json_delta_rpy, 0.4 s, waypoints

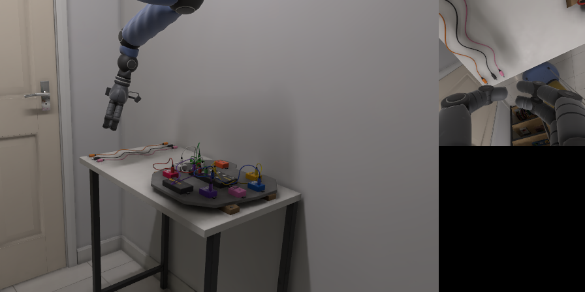R 722 -100 970, -20 18 -96, -80 -60 5, 14, tips 0 -19 159, 15 17 160, -15 18 160. Base. Camera -452 -1096 1335, 88 39 -27, 42 -91 6

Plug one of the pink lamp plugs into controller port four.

{"arm": {"position": {"x": 1.9, "y": 55.3, "z": -107.0}, "rotation": {"roll": 10.3, "pitch": 4.9, "yaw": 6.6}, "thumb": {"thumb_x": 0.0, "thumb_y": 0.1, "thumb_z": 0.1}, "index": {"index_x": 0.0, "index_y": -0.1, "index_z": 0.1}, "middle": {"middle_x": 0.0, "middle_y": 0.0, "middle_z": 0.2}}}
